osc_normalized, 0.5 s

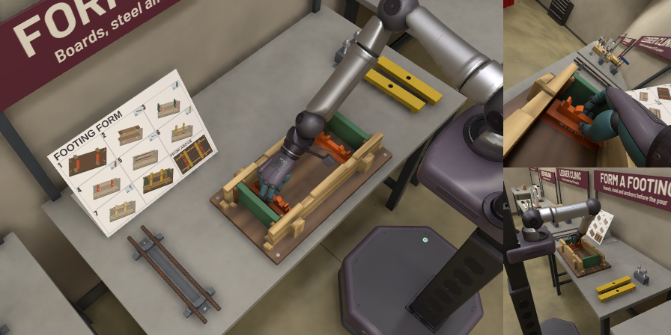R 419 364 889, 0 22 -98, -3 98 22, 9, tips 15 33 124, 23 58 125, 6 58 125, -10 43 56, -22 42 51. Base. Camera -44 867 2154, 38 -35 -85, -69 -72 -1

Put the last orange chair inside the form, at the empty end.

[-0.002, -0.001, -0.105, 0.000, 0.000, 0.000, 1.00, 0.000, 0.000, 0.000, 0.000, 0.000, 0.000, 0.000, 0.000, 0.000, 0.000, 0.000, 0.000, 0.000, 0.000, 0.000, 0.000, 0.000, 0.000]
